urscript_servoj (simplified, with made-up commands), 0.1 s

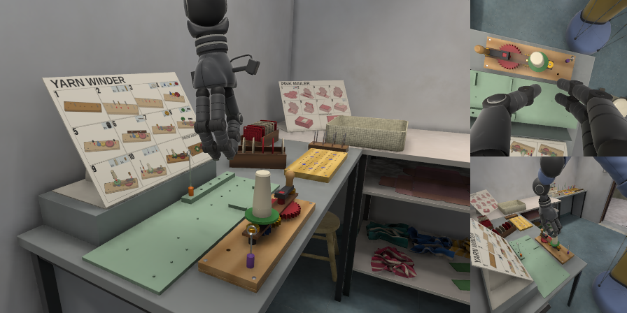R joints -18 134 6 113 -64 41 36, 567 -550 213, -19 7 -98, -2 100 7, 27, tips 0 -25 177, 15 24 178, -15 23 178. Torso joints 569. Base. Camera 320 -13 373, 38 -88 -29, -92 -39 0
servoj([-0.3055, 2.3311, 0.0987, 1.9680, -1.1219, 0.7087, 0.6201])
rq_move(211)
set_thumb([0.000, -0.025, 0.177])
set_index([0.015, 0.024, 0.178])
set_middle([-0.015, 0.023, 0.178])
set_torso([0.569])
set_base([0.000, 0.000, 0.0000])

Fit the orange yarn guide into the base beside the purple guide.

servoj([-0.3360, 2.3577, 0.1064, 1.9440, -1.1339, 0.6964, 0.4364])
rq_move(210)
set_thumb([0.000, -0.026, 0.177])
set_index([0.015, 0.025, 0.178])
set_middle([-0.015, 0.023, 0.177])
set_base([0.000, 0.000, -0.0001])
